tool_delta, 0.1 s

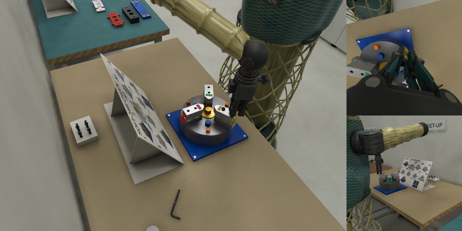R 231 666 596, 0 100 0, -4 0 -100, 11. Base. Camera 832, 1 76 65, 100 -1 0

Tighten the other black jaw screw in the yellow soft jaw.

R498508500500500551489 B500500500
